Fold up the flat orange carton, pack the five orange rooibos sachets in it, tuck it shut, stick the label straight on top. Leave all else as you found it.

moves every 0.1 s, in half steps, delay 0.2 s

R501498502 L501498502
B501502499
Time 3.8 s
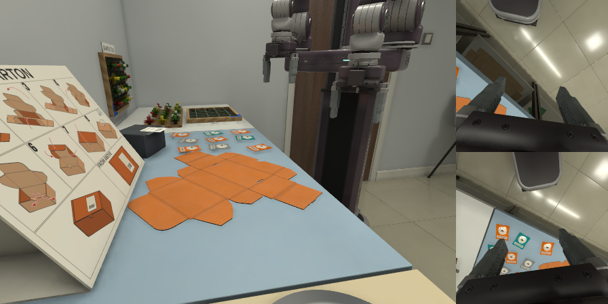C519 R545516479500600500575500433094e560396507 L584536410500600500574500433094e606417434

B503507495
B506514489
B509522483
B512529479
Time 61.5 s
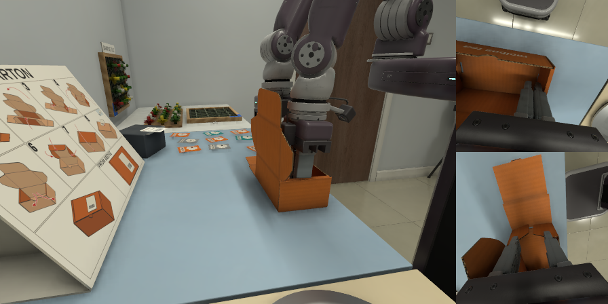C519 R528551391501600492599500515044e565436410 L534557354496600494516495401006e563435352

hold
hold
R503500501500500500504
hold
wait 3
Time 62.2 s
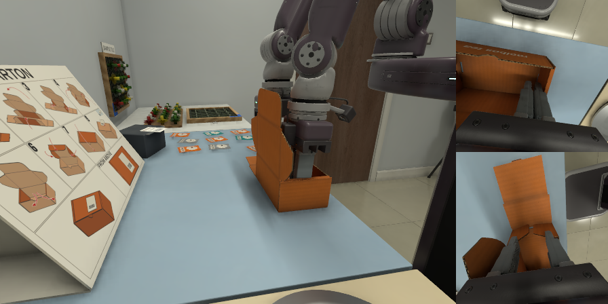C519 R528551391501600492599500515048e565436410 L534557354496600494516495401006e563435352

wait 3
R503500501502500499500
hold
hold
R506510501500500507500 L503500501
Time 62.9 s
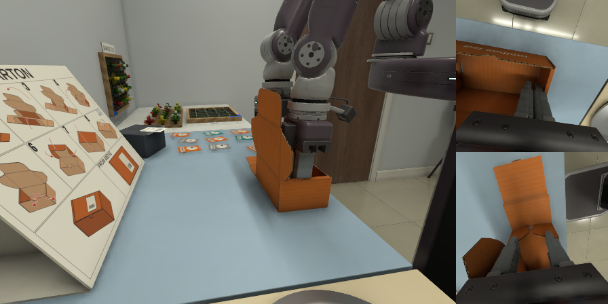C519 R528551391501600493599500515048e565436410 L534557354496600494516495401006e563435352

R508518502501498512500 L502498499
R511520502500498507500
R512522504
R513522505
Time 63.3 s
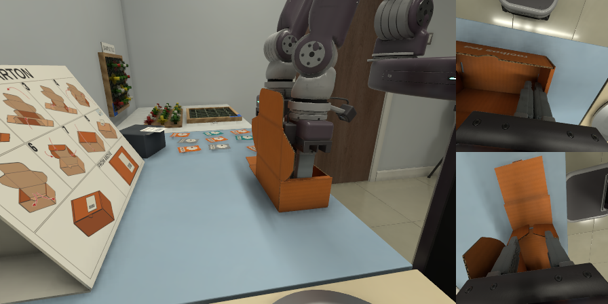C519 R528551391496600493599505516047e566435410 L534557354495600494516495401006e563435352

L500500500
hold
hold
R512516504
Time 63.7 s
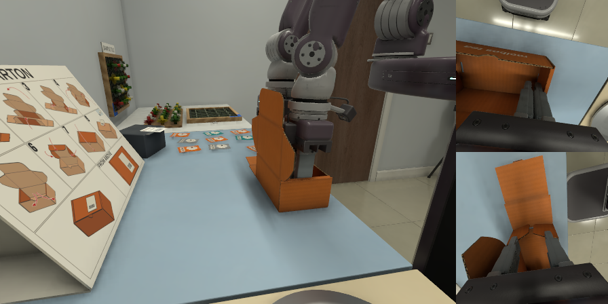C519 R528551391496600492599505515047e566435410 L534557354496600494516495401006e563435352

R512512504
R509512503
hold
R507512503
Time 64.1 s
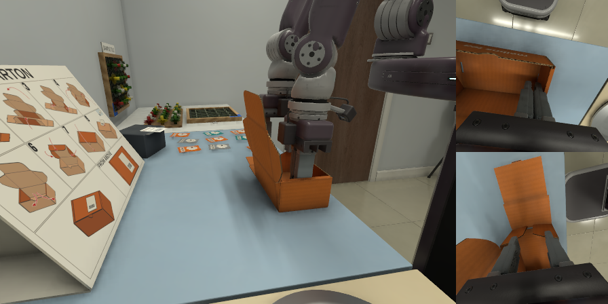C519 R529550391497600492599505515047e567435410 L534557354496600494516495401006e563435352

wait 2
R503498501502498499523 L502502499
R499488498501498494500
R496490498501500494500
R493490497501500497500 L502502499
hold
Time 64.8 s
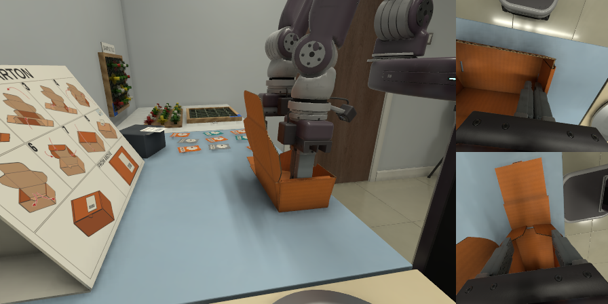C519 R529549391499600493599502516070e566434410 L534557354496600494516495401006e563435352

hold
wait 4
R501498497
hold
hold
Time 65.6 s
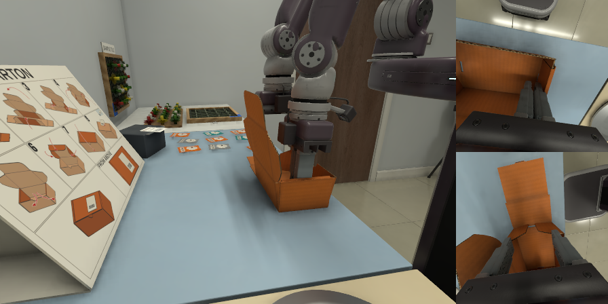C519 R528548391500600493599501516070e566434410 L534557354496600494516495401006e563435352

hold
R500502500502500499500
R502506499501502497500
R502510499
R502510499
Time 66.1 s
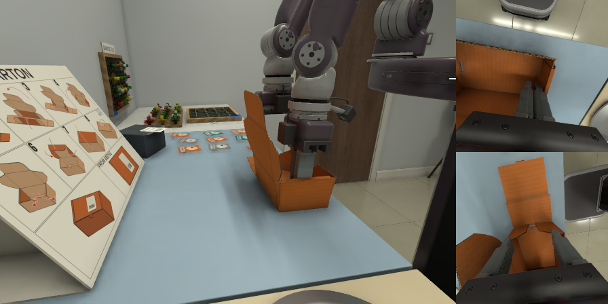C519 R528549391501600494599500516070e565435409 L534557354496600494516495401006e563435352

R502510499
R503510501
R503510501
hold
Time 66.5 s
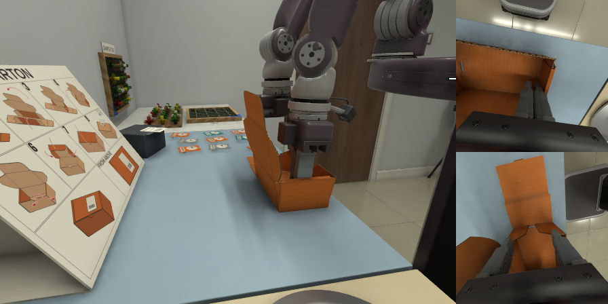C519 R528550390501600493599500515070e565436409 L534557354495600494516495401006e563435352

hold
R503510501502500499482
R503512501 L502500499
hold
R504512499
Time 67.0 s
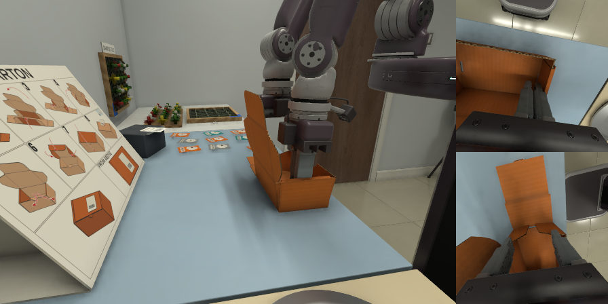C519 R528551391501600494599500515052e565436409 L534557354496600494516495401006e563435352

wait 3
L502504499
L501508497
L501512497
L501514497
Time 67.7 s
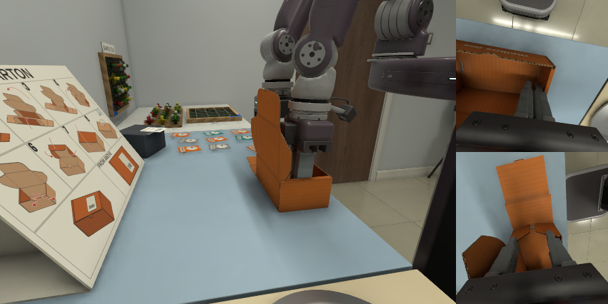C519 R528551390500600494599500515052e565436409 L534557354495600494516495401006e562435352

hold
hold
L503508505512500504500
L504510512522500507500
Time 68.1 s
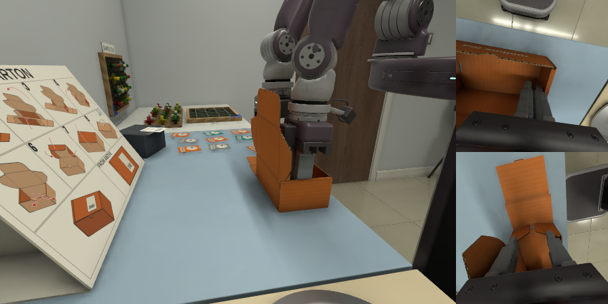C519 R528551390500600494599501515052e565437409 L534557354496600494516494401006e562436352

L503528515519500506500
R504508499 L502546520
R506488501 L494536516504500502500
R506470501 L496518508
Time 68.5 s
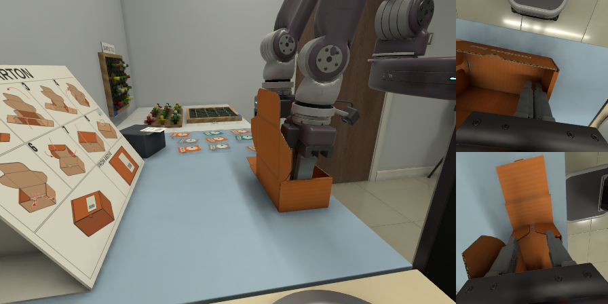C519 R528551390500600494599500515052e565436409 L534561356493600504516505401006e560439351

R503470501 L501510502
L503512501
hold
R500500500
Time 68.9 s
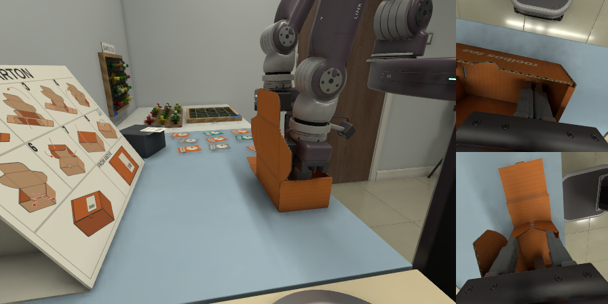C519 R528546391501600494599500515052e566433410 L533565358492600505516507401006e560441351

hold
L501512502
hold
hold
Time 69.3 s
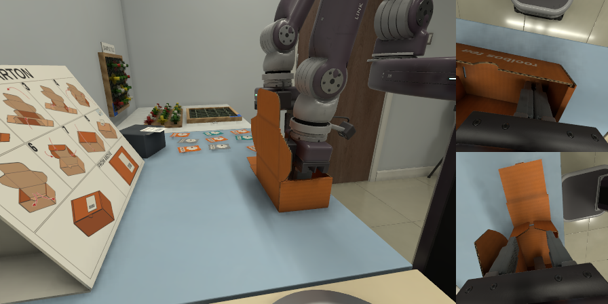C519 R528546391501600494599500515052e566433410 L533565358492600505516507401006e560441351

R496500519498524497460
R494500541497550495460
R491500550497560495460
R491502550498560497500
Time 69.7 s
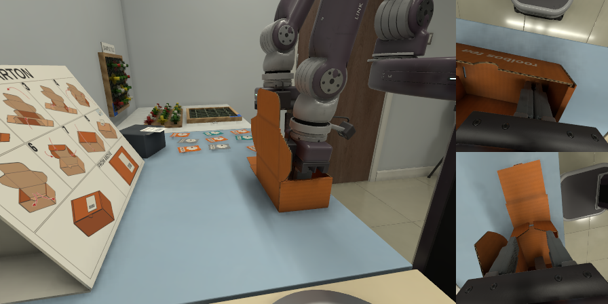C519 R528546392502600493600499508040e566433411 L533565358492600505516507401006e559441351

R493506549499558496500
R493510549502558496500
R491514550505560497500
R491516550506560498500
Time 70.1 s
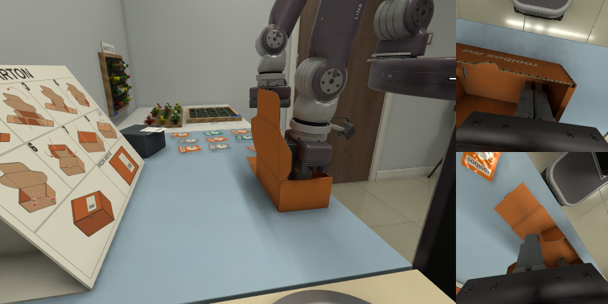C519 R526548404501599490591495459000e563433419 L533565358492600505516506401006e559441351

R492520552508558497500
R492524552509558499500
R493528549509558499500
R493530546509558499500
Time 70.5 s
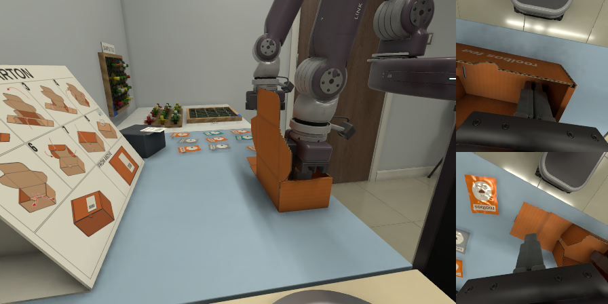C519 R524552416500600494564495423000e560436424 L533565358492600505516506401006e559441351

R494544543506558498500
R495556535504552499500
R496544519503532501500
R501524504503512501500
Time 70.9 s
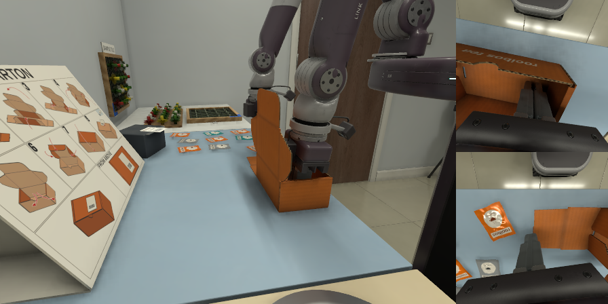C519 R523561426500600498525498403000e555443428 L533565358492600505516506401006e560441351

R502514499
R501510497
R501508497
hold
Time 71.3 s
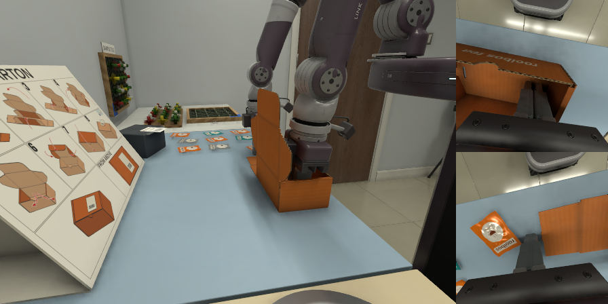C519 R522566427500600500515500401000e554446428 L533565358492600505516506401006e560441351

hold
R503506493
R505506487
R509504482
R511502480
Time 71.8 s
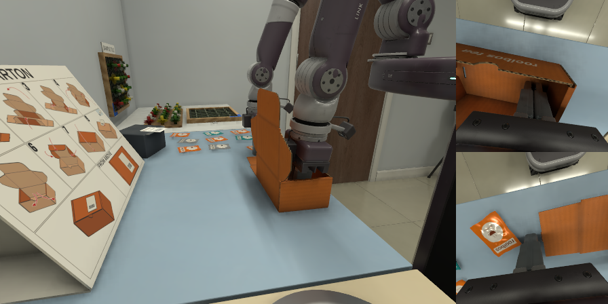C519 R522566427500600500515500401000e554446427 L533565358492600505516506401006e559442351

R506492484
R504482488497500499500
R504472485494500499500 L501512502
R505470482494500499500
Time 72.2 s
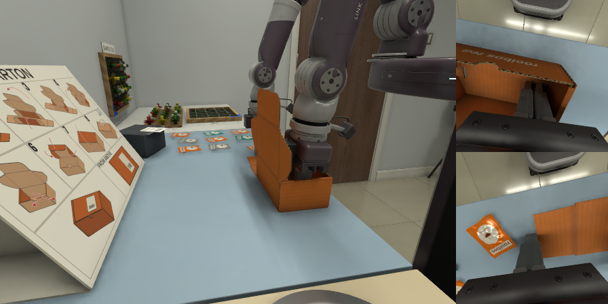C519 R523565425500600501515501401000e555444426 L534565358492600505516506401006e559441351

R505470479492500498500
R505472475489500498500
R507476471489498498500
R506480469489498498500
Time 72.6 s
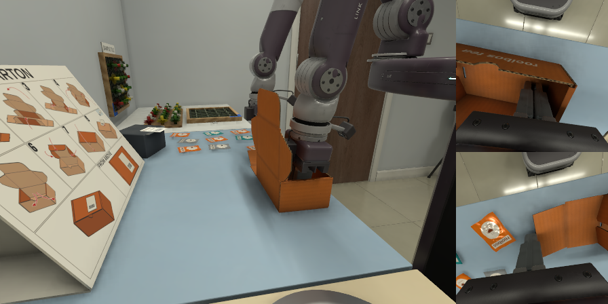C519 R524558423500600497515497401000e557439426 L534565358492600505516506401007e559441351

R507486468488500496500
R506492477489500498500
R499504513
R493522546500500500500
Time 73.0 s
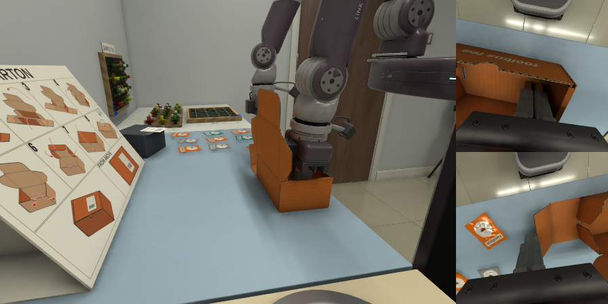C519 R525554417502599490515490402000e559437426 L534565357492600505516506401006e560441351

R492542545504500499500
R495554528506500501500
R498536511
hold
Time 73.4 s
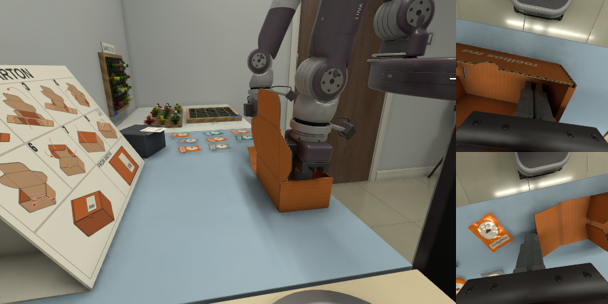C519 R523561424502599490515490402000e555444430 L534565358492600505516506401006e560441351

hold
R504498492498500501510
R506494484494500499508
R506484477483500500500
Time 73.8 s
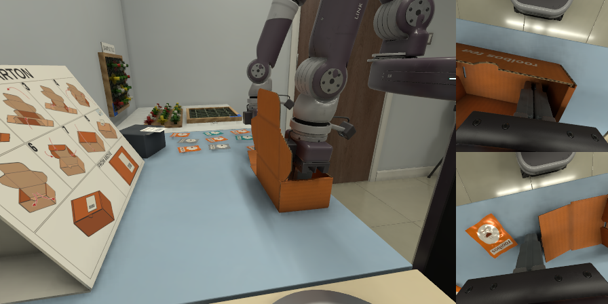C519 R523564425501600491515491402000e555444430 L534565357492600505516506401006e559441351

R507478468472500502500
R508478463471500503500
R509478460474500501500
R505468462477500502500
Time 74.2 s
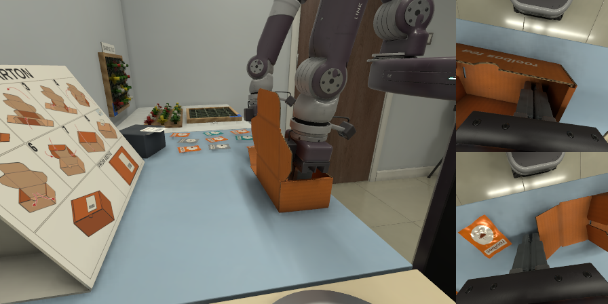C519 R525560421500597477515477404006e558443432 L534565358492600505516506401007e559441351

R505460462480500502500
R508454455483500500500
R511452446487500499500
R513458438
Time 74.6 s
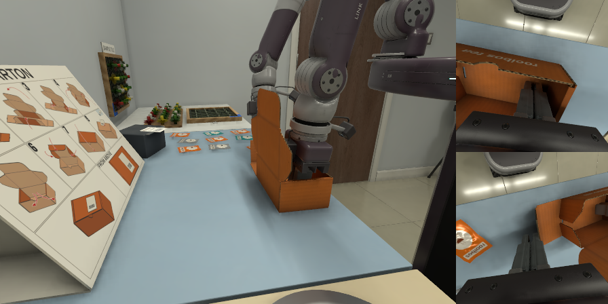C519 R525553412499593462515463408006e562439432 L534565357492600505516506401006e559441351

R514466432
R513478428502498499500
R514490429507498500500
R512500433513500501500
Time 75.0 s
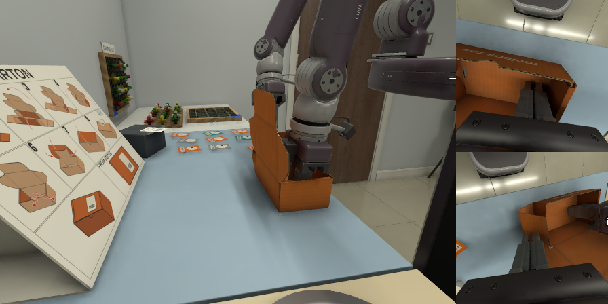C519 R528545399499591459515460410006e566433424 L534565357492600505516506401006e559441351

R511508442516502501500
R509516453517500503500
R508518465515500504500
R505512482508500502500
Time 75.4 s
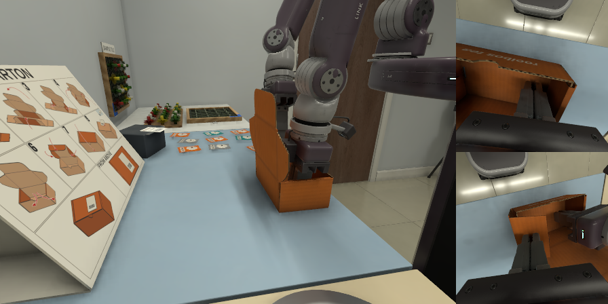C519 R530545385498595469515470406006e567432413 L534565357492600505516506401006e559441351

R503504493503500501500
hold
hold
R496506505489498495500
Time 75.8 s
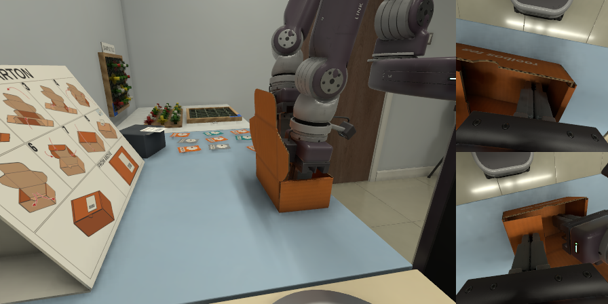C519 R530548382497597475516476404006e566433410 L534565357492600505516506401006e559441351

R493514507477498492500
R493514507474498494500
R495512506476500497500
R496510505482500498500
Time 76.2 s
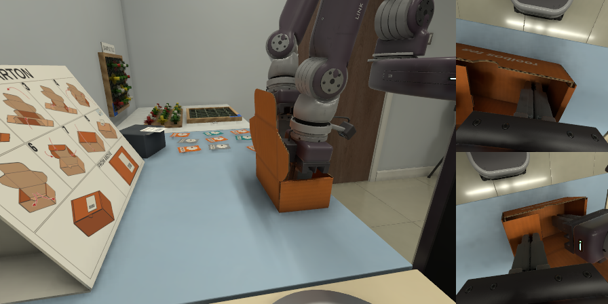C519 R530550383501594465515465407006e564438415 L534565357492600505516507401006e559441351

R499510506488500501500
R499510506498500501500
R499512506506500501500
hold
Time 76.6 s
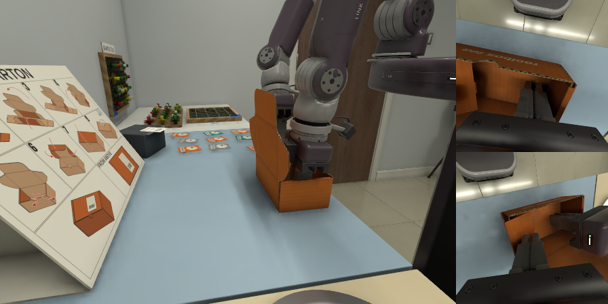C519 R529551384502589454515454412005e564441418 L534565357492600505516506401006e559442351

R499510503
R499510503503500501500
hold
hold
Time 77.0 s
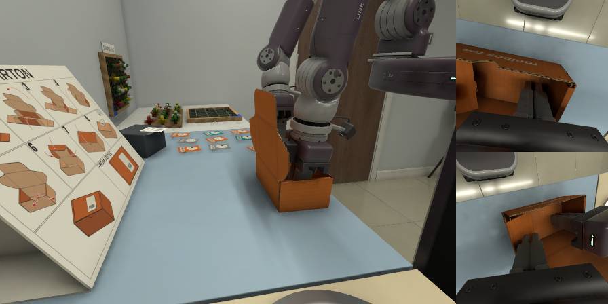C519 R529552384502590456515456412005e563441418 L534565357492600505516507401006e559442351

hold
hold
hold
hold
